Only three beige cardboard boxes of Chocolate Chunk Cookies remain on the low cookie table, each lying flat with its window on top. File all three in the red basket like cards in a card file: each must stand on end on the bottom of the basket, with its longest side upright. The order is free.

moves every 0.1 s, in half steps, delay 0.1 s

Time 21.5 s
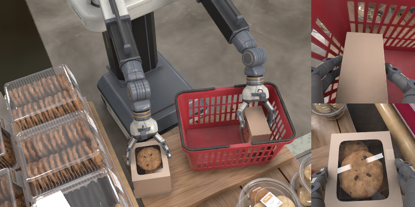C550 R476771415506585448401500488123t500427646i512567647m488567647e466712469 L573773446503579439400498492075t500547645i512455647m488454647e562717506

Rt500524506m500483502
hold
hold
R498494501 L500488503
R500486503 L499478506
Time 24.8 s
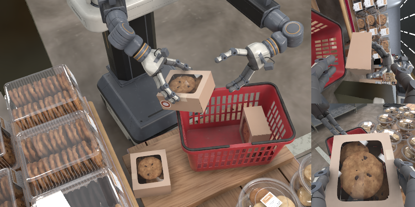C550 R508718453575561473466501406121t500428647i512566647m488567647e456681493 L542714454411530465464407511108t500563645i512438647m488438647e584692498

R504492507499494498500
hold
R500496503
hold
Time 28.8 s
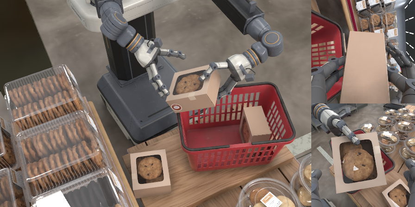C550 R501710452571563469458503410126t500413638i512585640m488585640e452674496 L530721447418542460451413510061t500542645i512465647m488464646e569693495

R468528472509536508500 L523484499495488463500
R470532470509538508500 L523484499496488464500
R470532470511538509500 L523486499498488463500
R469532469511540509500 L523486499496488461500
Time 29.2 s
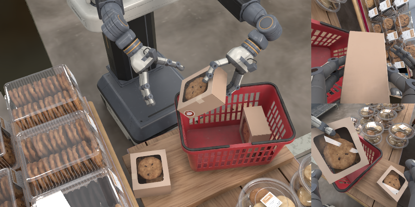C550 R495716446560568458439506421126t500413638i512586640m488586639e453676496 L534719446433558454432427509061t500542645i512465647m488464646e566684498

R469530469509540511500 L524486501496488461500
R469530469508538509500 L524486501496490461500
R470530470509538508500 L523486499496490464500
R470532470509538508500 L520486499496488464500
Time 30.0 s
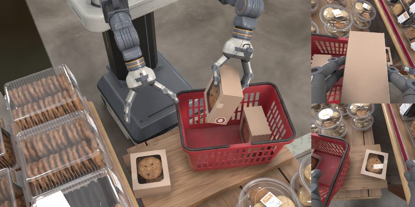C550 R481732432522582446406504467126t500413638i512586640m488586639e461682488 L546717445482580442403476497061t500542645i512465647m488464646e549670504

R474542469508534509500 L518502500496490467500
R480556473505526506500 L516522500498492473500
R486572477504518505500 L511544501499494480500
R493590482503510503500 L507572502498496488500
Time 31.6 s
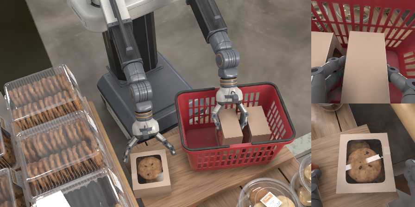C550 R477779420506585448401500488126t500413638i512586640m488586639e466719475 L550772444503580440400498491061t500542645i512465647m488465646e542715504

L498504501
L500502503
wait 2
R499502498 Lt500491499i500507499m500507499
R501506494 L498500501t500499500i500500501m500500501
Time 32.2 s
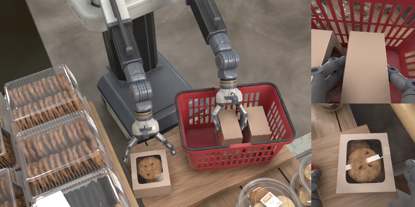C550 R477779420506585448401500488126t500413638i512586640m488586639e466719475 L550773444504580440400498491060t500543645i512465646m488465646e542717504

R501516489 L498498501t500501500i500498500m500498500
R500522484499502498500 Lt500502500i500497500m500497500
R500528482 L498498501t500503500i500497500m500497500
R500528482t500505503i500495503m500496502 L496498501t500505500i500491500m500492500
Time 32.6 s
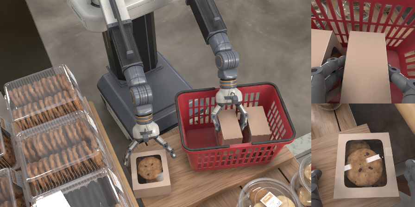C550 R477782418506585448401500488126t500413638i512586640m488586639e466722473 L550773444503580440400498491066t500546645i512463647m488462646e542717504

R500524484502500499500t500513507i500487507m500488507 L494498502m500491500
R499516490 L494498502t500501501m500494500
R499508496t500510504i500489504m500490505 Lt500498501i500498500
R497502500t500506502i500490502m500502499 L498496501t500497500
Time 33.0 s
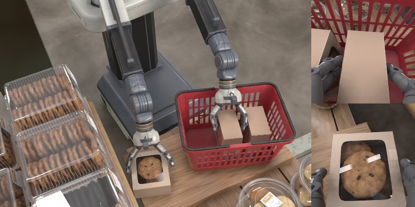C550 R477788415507585448401501489126t500423644i512576645m488578644e466727469 L549773444503580440400498491078t500550645i512455647m488454647e541717504

Rt500504501i500498501
Rt500500501i500494503m500496502
R498498501t500510504i500487505m500487505
R496498501t500518505i500479505m500481506
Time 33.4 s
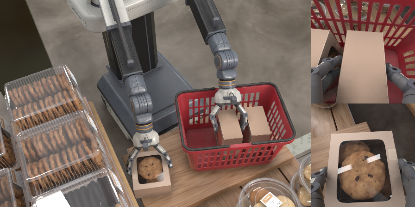C550 R477788415507585448401501489126t500426645i512573646m488577644e466727469 L549773444503580440400498491075t500547645i512454647m488454647e541717504

Rt500519505i500482504m500486504
Rt500525506i500478502m500484504
hold
Rt500524506
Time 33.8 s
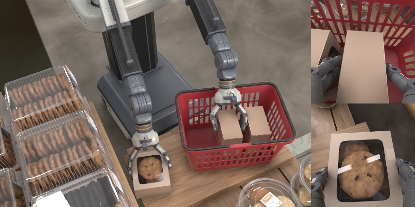C550 R476788415507585448401501489124t500428646i512568648m488569647e466727469 L549773444503580440400498491075t500547645i512454647m488454647e541717504

hold
hold
R501494502 L500490503
R501486502 L498478504
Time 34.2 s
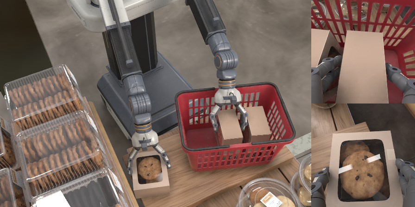C550 R476788415507585448401501489121t500430647i512568647m488569647e465727469 L549773444503580440400498491075t500547645i512454647m488454647e541717504

R504466505t500521505i500479503m500486503 L499458508
R505444509 L499440511
R508420516498502501500 L498420517
R509400521 L498408520
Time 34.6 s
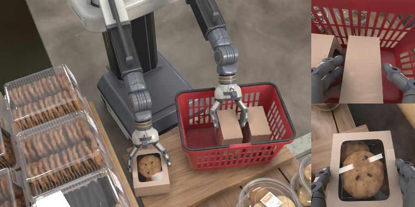C550 R477781416507585448401501489120t500430647i512567647m488568648e466719470 L548764445503580440400498491075t500547645i512454647m488454647e540708507

R509388524 L497402521500500503500
R504384523 L497406521501502507500t500505500i500495500m500495500
R501384520 L497418518502504514500t500513500i500487500m500487500
R498384520 L497432515502508522500t500516500i500484500m500485500
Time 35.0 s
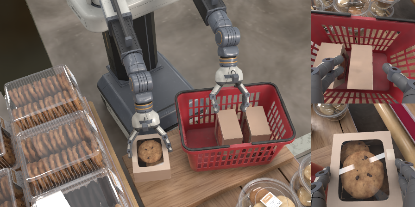C550 R478760420506585448401501490120t500430647i512567647m488567648e467701475 L548746449501580440400495492080t500549645i512452647m488452647e542692511

R498384520500498500500 L496446511503510529500
R498390520499496498500 L496458508505512535500
R504404523497492497500 L497464505505512537500
R511422525495484497500 L497464505504512539500m500499500
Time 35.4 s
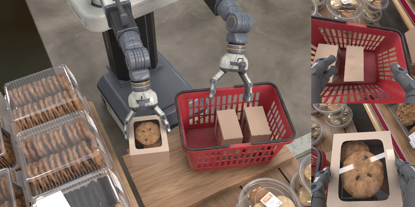C550 R478741423507585448401501488119t500430647i512566647m488567648e466688478 L547737451484580443403478497107t500563646i512438647m488439647e549687510

R520444530493476495500i500479503m500488503 L497464505504512539500
R527462532491468492500 L495466507504512539500
R531476537489464491500 L495466507504512539500
R532478536488462492500 L495466507504512539500
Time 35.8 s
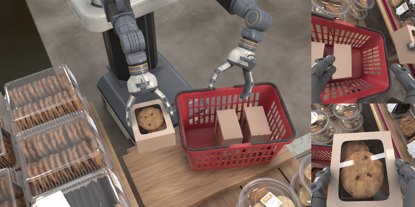C550 R483729429520582446405504470119t500430647i512566647m488567648e462680486 L545730452455573448413450504109t500564645i512438647m488438647e564684507

R534480537488462492500 L495466507504512539500
R535480536489462491500 L497468505504512539500
R534480537489462491500 L497466505504512539500
R535480536489462491500 L494466505504512539500
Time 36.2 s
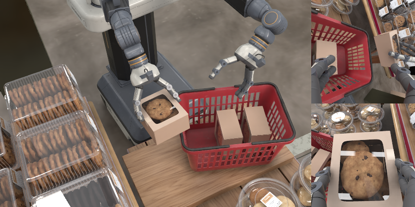C550 R490726436539576448416506446119t500430647i512566647m488567648e459680492 L544723453434559454430429509109t500564645i512438647m488438647e574686503

R535480536489462491500 L494466505505512537500
R535480536489462491500 L495468507505512537500
R532480536489460491500i500478503m500489503 L497472505504510533500
R534480534489460491500 L494476505502508530500
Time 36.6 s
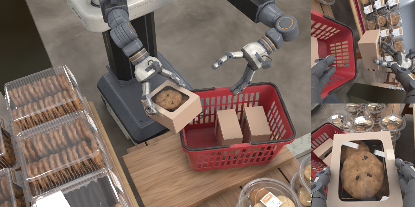C550 R497723442554570454431506428119t500430647i512566647m488567648e457680494 L543717453419544461449415510109t500564645i512438647m488438647e580689500

R534480534489462491500 L495480504502506522500
R534480534491462492500 L498486504502504514500
R530482533491466492500
R526484528492470494500
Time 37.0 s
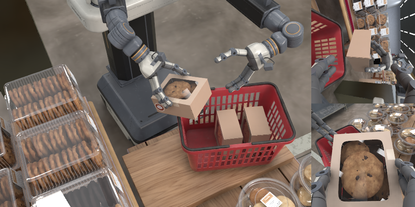C550 R504719449569564466453504412119t500430647i512566647m488568648e456681494 L542714454411531466464407511109t500564645i512438647m488438647e584692497

R519486520495478494500
R513490513496486495500
R506492508497494497500
hold
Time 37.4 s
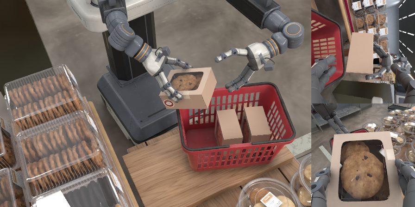C550 R509717453576560475469501405119t500430647i512566647m488568648e456681492 L542714454411530466465407511109t500564645i512438647m488438647e584692497

Rt500520504i500477503
R497496503
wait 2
L492500499t500495500i500503500m500504500
L482504497498502501500t500494500
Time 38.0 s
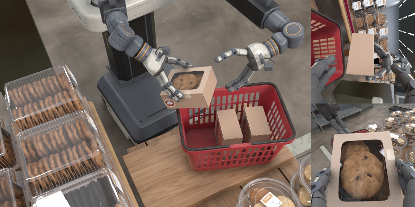C550 R509717453576560475469501405119t500431647i512566647m488568648e456681492 L542714454411530466464407511107t500563645i512438647m488439647e584693497

L470510492i500504500m500504500
L459514488498500504500i500504500m500504500
Rt500519504i500476503m500489503 L447518484498500504500t500498500
L443522482t500494500i500507500m500506500
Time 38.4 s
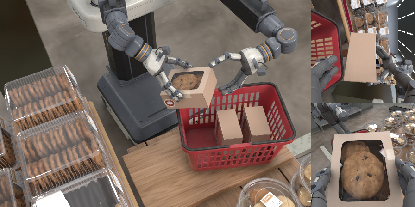C550 R509717453576560475469501405119t500431647i512566647m488568648e456681492 L536716452410528466466407512098t500558645i512442647m488443647e580695495

L447520484498502501500t500490500i500511500m500512500
L459514488t500491500i500511500m500512500
L474506493498500501500t500493500i500511500m500512500
L487502497498500501500t500495500i500511500m500512500
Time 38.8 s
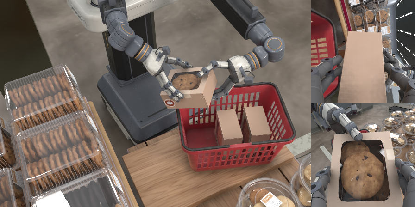C550 R509717453576560475469501405119t500431647i512566647m488568648e456681492 L526720448410527467467406513077t500548645i512453647m488455647e572700492

Lt500495500i500511500m500511500
Lt500493500i500505500m500499500
Lt500502500i500501500m500501500
Lt500497500i500505499m500506499
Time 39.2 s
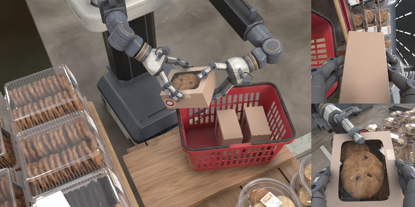C550 R509717453576560475469501405119t500430647i512566647m488568648e456681492 L525721448410526467468406513066t500544646i512461647m488461647e570701492

Lt500490499i500511498m500513498
Lt500484498i500515497m500515497
Ri500475503m500490502 L497496503t500484498i500513498m500513498
Lt500481498i500516498m500516498
hold
Rt500509503i500487503m500495502
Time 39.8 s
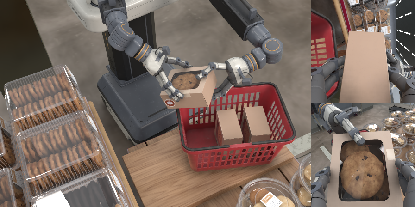C550 R509717453577559475469501405123t500428647i512567647m488569647e456681492 L525721448410526466468406513062t500543645i512464647m488464646e570701492

Rt500499500i500501500m500500501
R500494503t500499500i500502500m500502500
Rt500499500i500502500m500502500
R498492504t500498500i500502501m500502500 L498496501
R497490503t500493497i500510498m500507498
R491482505t500483490i500519491m500518490
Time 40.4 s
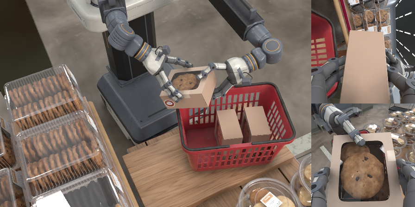C550 R509716453577559475469501405126t500425646i512572647m488573647e456681492 L525721448410526467468406513061t500542645i512464647m488464646e570701492

R482472507t500483489i500518489m500518489 L500492500499498496500
R467458507 L500490500498496486500
R450448505m500505495 L499488498498492478500
R430444501t500499498i500502498m500502498 L497488500497490471500
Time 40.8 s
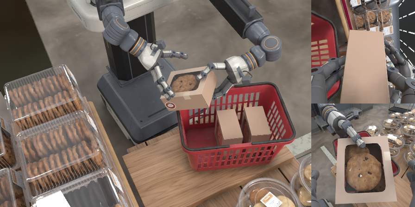C550 R504711454577559475469501405126t500409636i512590637m488590637e453677493 L525721448412532465461409513061t500542646i512464647m488464647e569699492

R414446494 L496486498496488467500
R407452489 L497484497496488461500
R412460488 L497484497496488461500
R430468491 L497486497496488461500
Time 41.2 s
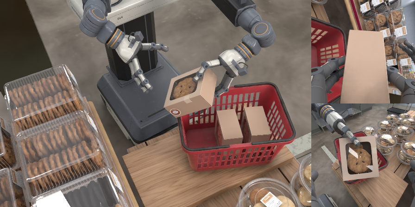C550 R488701453577559475469501405126t500409634i512591636m488591635e441669492 L525719446425551457439421512061t500542646i512464647m488464647e562688496

R451478494 L496486498495488463500
R473486496 L496488498495488463500
L496486498496488461500
R497496503 L497488497496488461500
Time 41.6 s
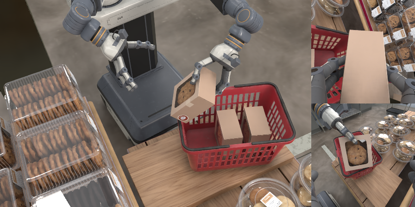C550 R479697451577559475469501405126t500408634i512591635m488591635e433666490 L525718445445567450420441508061t500542646i512464647m488464647e552678500

L497486497495488460500
L495488497494488461500
L495488497495486463500
L496490498496486461500
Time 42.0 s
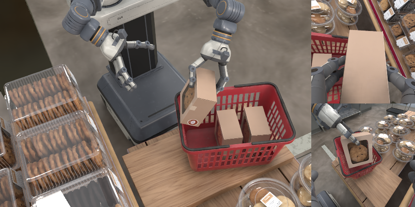C550 R479697451577559475469501405126t500408634i512591635m488591635e432666490 L525717444473578444405468501061t500542646i512464647m488464647e536671503

L496492498496488461500
L495502497496490464500
L496522498495492473500
L497548500497494481500
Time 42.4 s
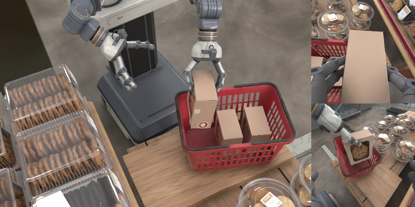C550 R479697451577559475469501405126t500408634i512591635m488591635e432666490 L524717443495580441401490495060t500542646i512464647m488464647e526669504

L498574501498496488500
L498596501
L501606502
L500610503500500500500
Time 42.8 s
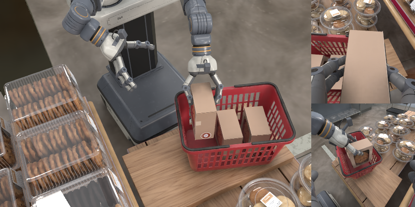C550 R479697451577559475469501405126t500408634i512591635m488591635e432666490 L524736442502580440400497493060t500542646i512465647m488464647e521686504

L500610503
L500608503
L500602503
L500588503
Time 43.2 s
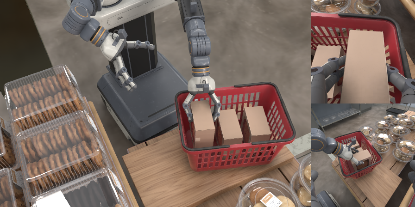C550 R479697451577559475469501405126t500408634i512591635m488591635e432666490 L524757442502580440400497493060t500542646i512465647m488464647e521701504

L500570503
L500550503
L501532504
L500518503
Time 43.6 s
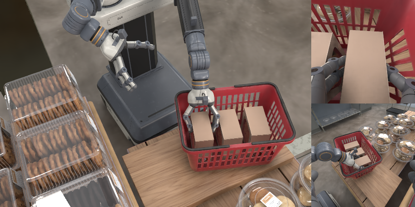C550 R479697451577559475469501405126t500408634i512591635m488591635e432666490 L524771442502580440400497493060t500542646i512465647m488464647e521714504

L500508503
hold
L500500503
L501500502
hold
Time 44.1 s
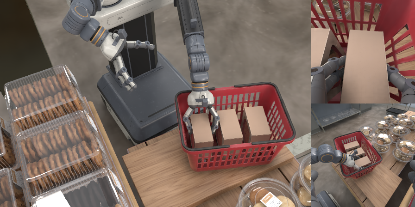C550 R479697451577559475469501405126t500408634i512591635m488591635e432666490 L524773442502580440400498493060t500542646i512465647m488465647e521716504

hold
hold
hold
R503498500
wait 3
Lt500487498i500511498m500511498
Lt500496500i500504500m500504500
L498498501t500501500i500499500m500499500
Lt500502500i500498500m500498500
Lt500502500i500497500m500497500
L496496501t500503500i500496500m500496500
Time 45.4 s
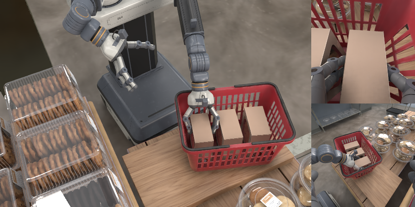C550 R479697451577559475469501405126t500408634i512591635m488591635e433666490 L524773442502580440400498493066t500545646i512462647m488462647e521716504

L496492501t500505500i500491500m500491500
L494484502t500502500i500491500m500491500
L495468504i500494500m500495500
L495450509i500499500
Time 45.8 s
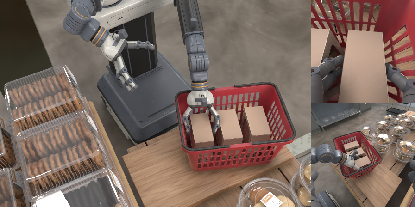C550 R479697451577559475469501405126t500408634i512591635m488591635e433666490 L524772442502580440400497493076t500548646i512455647m488455647e521715504

L496428514
L498412517m500501500
L500398518t500499500
L500394518
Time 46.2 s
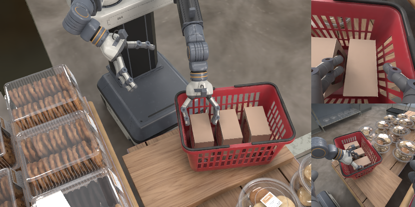C550 R479697451577559475469501405126t500408634i512591635m488591635e433666490 L523757445502580440400497493077t500548646i512453647m488453647e520701507

L498400517
L500414516
L499436511
L499458508
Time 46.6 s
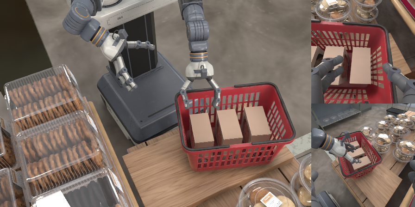C550 R479697451577559475469501405126t500408634i512591635m488591635e433666490 L523740448502580440400497493076t500547646i512453647m488454647e520689510

L499480506
L500490503
hold
hold
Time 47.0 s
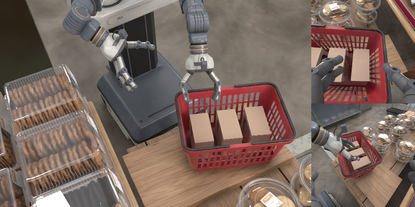C550 R479697451577559475469501405126t500408634i512591635m488591635e433666490 L523734449502580440400497493076t500547646i512453647m488454647e519685511

hold
hold
hold
hold
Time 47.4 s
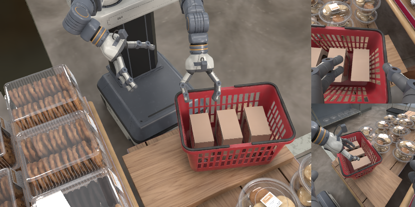C550 R479697451577559475469501405126t500408634i512591635m488591635e433666490 L523734448502580440400497493076t500547646i512453647m488454647e519685511

hold
hold
hold
hold
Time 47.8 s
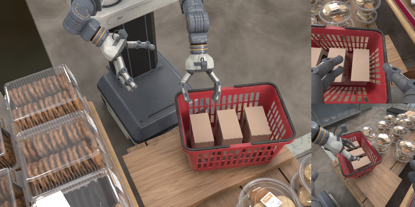C550 R479697451577559475469501405126t500408634i512591635m488591635e433666490 L523734448502580440400497493076t500547646i512453647m488454647e519685511

done
